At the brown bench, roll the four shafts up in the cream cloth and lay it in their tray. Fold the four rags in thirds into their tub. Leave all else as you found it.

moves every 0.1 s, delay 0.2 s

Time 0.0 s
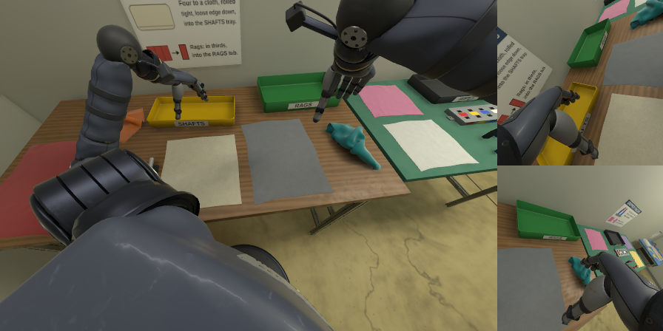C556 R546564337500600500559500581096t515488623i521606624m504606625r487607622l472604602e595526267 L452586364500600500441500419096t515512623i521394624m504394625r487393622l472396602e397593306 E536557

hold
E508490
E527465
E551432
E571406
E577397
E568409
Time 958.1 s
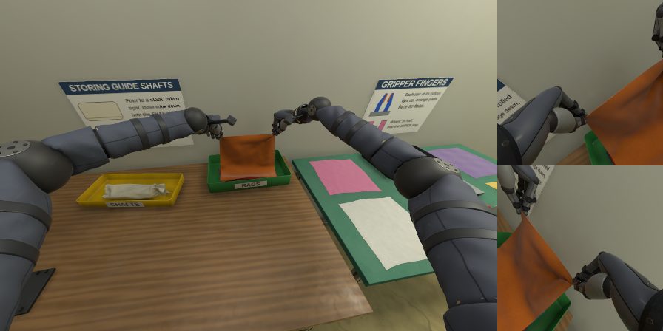C538 R529583414483594530446466577000t514544624i522552626m504549625r488547622l472549609e587559313 L469583405508592537500537407000t514457625i522450626m504453624r488453622l472451609e409545305 E497538

R498515513498500499500 L498513513
R498515512 L498514513499500500500
R498513512 L498514512
R499513512499500500500 L499514510499500499500
R499513510 L498512509
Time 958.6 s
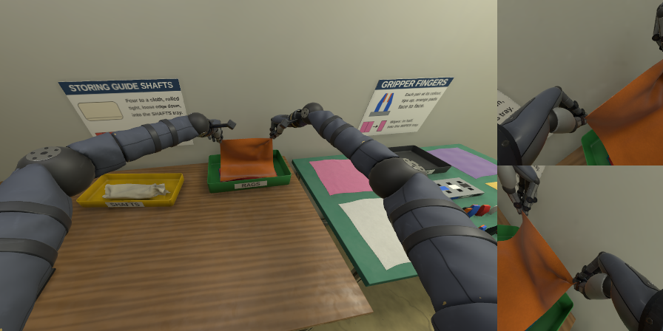C538 R528591421483595527446468578000t514544624i522552626m504549625r488547622l472549609e576561316 L468591412509593535499535406000t514457625i522450626m504453624r488453622l472451609e415550308 E497538

R499508506 L499507506
hold
L500499500
hold
hold
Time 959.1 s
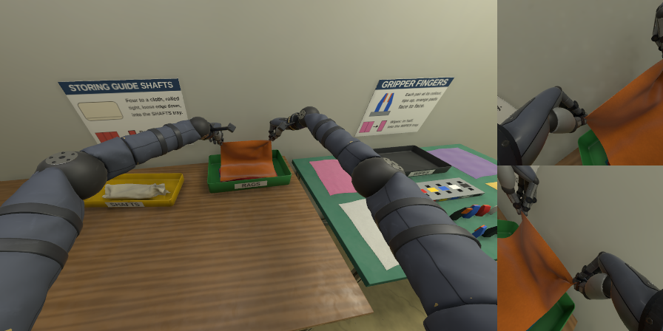C538 R527595424483595526446469578000t514544624i522553626m504549625r488547622l472549609e570562317 L468595415509594534500534406000t514457625i522450626m504453624r488453622l472451609e417552309 E497538

hold
hold
L499500500
hold
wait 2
R500500500
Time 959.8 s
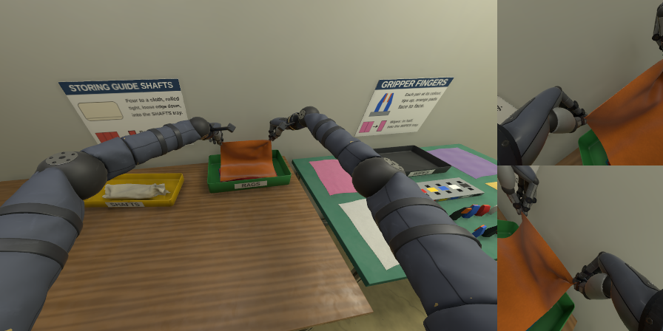C538 R527595424483595526446469578000t514544624i522553626m504549625r488547622l472549609e570562317 L467595415509593534500534406000t514457625i522450626m504453624r488453622l472451609e417552309 E497538

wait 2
R500504500 L500505500
R500509500 L500509500e502500501
R500512498 L500511498e500502501
R500511495 L501510495e497504500
R502510491 L501511491e494505499
R502510488 L502510488e492502497
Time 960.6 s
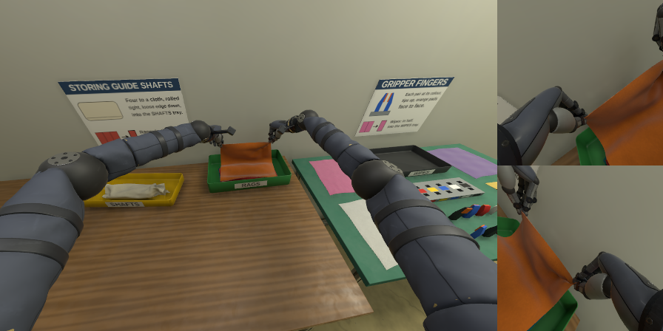C538 R527599423483595526446469578000t514544624i522553626m504549625r488547622l472549609e572564317 L467599414509594534500534406000t514457625i522450626m504453624r488453622l472451609e416553309 E497538

R502509484e526506492 L502510484e490502496
R503512481e528505491 L503511481
R504511479 L503511479
R503513477 L503513478499500500500
R503511478 L503511479
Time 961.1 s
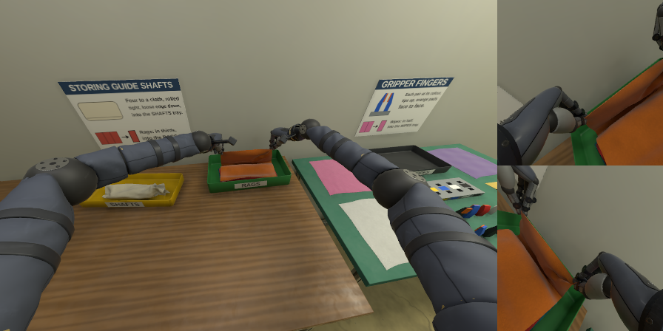C538 R529605415484595527446469578000t514544624i522553626m504549625r488547622l472549609e585568312 L469605406509593534500535406000t514457625i522450626m504453624r488453622l472451609e410555307 E497538

R503511479 L503511480
R503511481 L503512480
R502510482 L502511482
R502511483 L503510483e493502496
R503511484 L502510484
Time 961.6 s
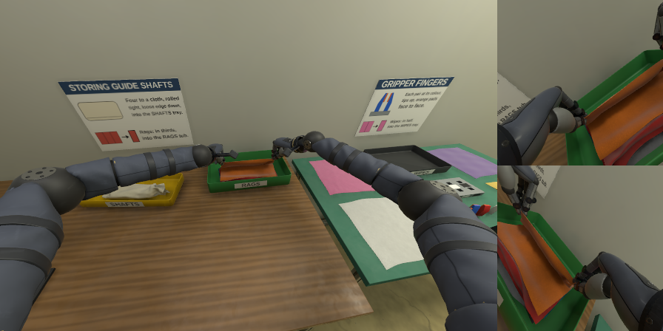C538 R530610404483595527446469578000t514544624i522553626m504549625r488547622l472549609e596570307 L470611395509594534500534406000t514457625i522450626m504453624r488453622l472451609e405559304 E497538

R503509485 L502510485
R502509487 L502510487
R501508489 L502508489
R501507490 L501507490
R501506491 L501506492
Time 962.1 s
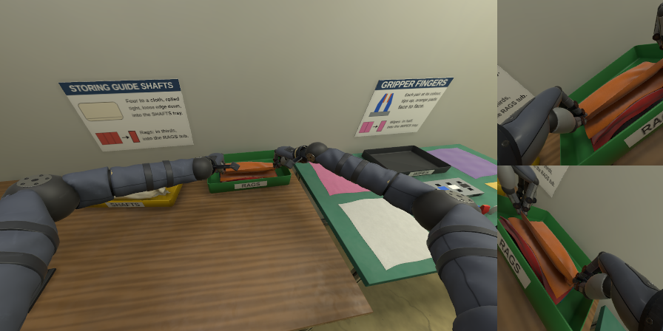C538 R531616397483595527446469578000t514544624i522553626m504549625r488547622l472549609e602573302 L471616388509594534500534406000t514457625i522450626m504453624r488453622l472451609e402562302 E497538

R501505492 L501505493
R501503496 L501503495
R501501499 L500501498
hold
hold
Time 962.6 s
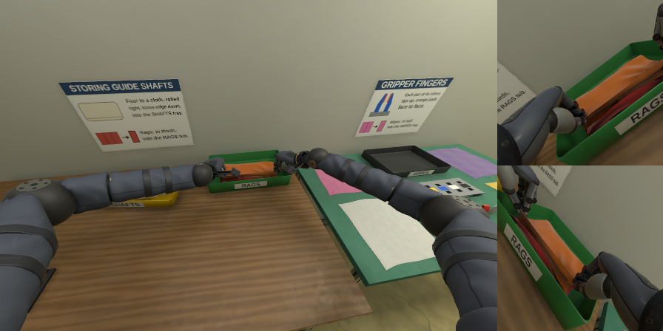C538 R532618394483595526446469578000t514544624i522553626m504549625r488547622l472549609e604574301 L472618385509594534500534406000t514457625i522450626m504453624r488453622l472451609e401563302 E497538

hold
hold
hold
R501500500
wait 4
R501500499497500499500 L500501498497500500500
R501501497494500499500 L500501496494500500500
R501501496493500499500 L500501496493500499500
R501501496493500499500 L500501496494500499500
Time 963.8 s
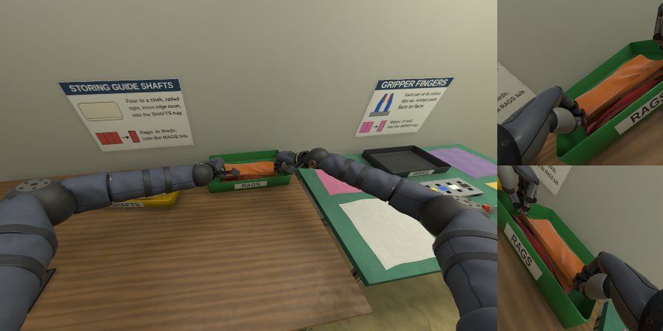C538 R532619393484596525445470578000t514544624i522553626m504549625r488547622l472549609e604574301 L472619384509594532500532405000t514456625i522450626m504453624r488453622l472451609e401563302 E497538

L500500498496500499500
R500500499 Le501496501
Re501496501
hold
hold
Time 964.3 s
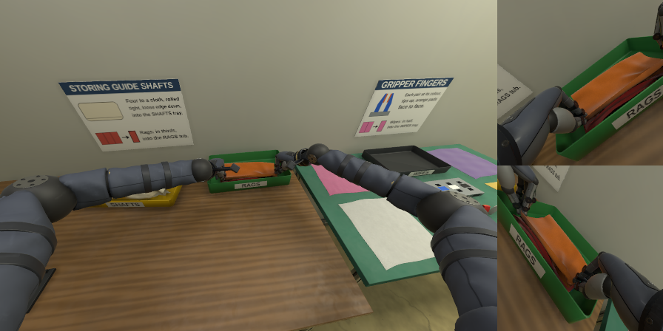C538 R532619392485597516445478581000t514544624i522553626m504549625r488547622l472549609e603572302 L472619383511596524500524403000t514456625i522450626m504453624r488453622l472451609e402560302 E497538

hold
hold
R499500501t502511495i498489496m500497498r500501500l500501500 L499499501t502486495i498509496m500501499r500499500l500499500
R498499503t502505498i499494498m500500499r500504500l500504500 L499499503t501493497i499503499m500499500r500497500l500498500
R498498503t501491500i499506499m500510501r500510500l500513501 L499498504t501507500i500492500m500490501r500488500l500488501
R499498502t501495501i500502500m500506501r500507500l499506500 L500498503t501503500i500497500m500494501r500494500l499495500
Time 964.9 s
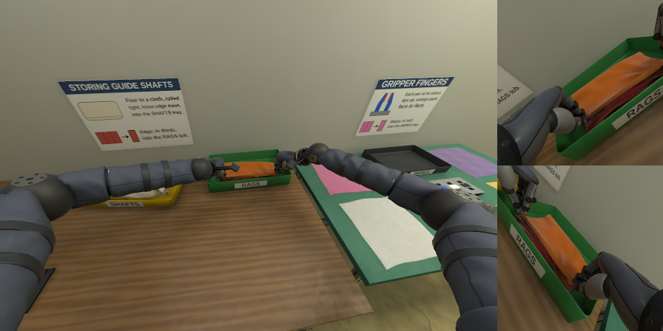C538 R532618392485597516445478581000t514544624i521553626m504548625r488547622l472549609e602571303 L472618383511597524500524403000t514456625i521449626m504453624r488453622l472450609e401560302 E497538

R499498502t501486501i499509498m500515502r500508500l499510500 L500498502t501512500i499493498m500487501r500493499l500489500
R499497502t501494500i500503498m500508500l501503500 L500497501t500505500i499496499m500493501r500498500l501498500
R500493500t501491500i499510497m500514499r500508500l501508500 L499494500t500510500i499487498m500485500r500489500l500492500
R502490498t500498500i499505498m500508499r500505500l501504500 L498490498t500503500i500493499m500490500r500494500l501497500
R503488497t500495500i499507498m500510499r500507500l500507500 L498488496t500506500i500490498m500487500r500492500l500493500
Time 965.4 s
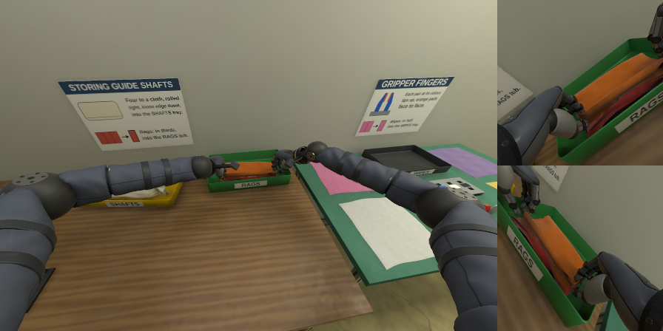C538 R531618393485597516445478581013t515533624i521562625m504560626r488558621l472561609e601571303 L472618384511597524500524403009t515465625i521441625m504442625r488443621l472439609e402560302 E497538

R503486496500501500500t500495500i500505499m500509500r500507500l500506500 L499486495t500505500i500494499m500491500r500495500l500494500
R505479493498506500500i500503500e503496500 L498479492498500502500t500505500i499495499m500492500r500495500l500494500e497483498
R508471489497511499500t500495500i500502501m501507501r500505500l500504500e510483495 L497470488496499503500t500505500i499497500m500493500r500495500l500495500e496475497
R510466486497513499500m501504501l500503500 L497466485495499503500t500504500e496474496
R509464485497513499500t500496500i499499500m501505501r500504500l500504500 L497465483495499502500t500505500m500495501r500496500l500496500
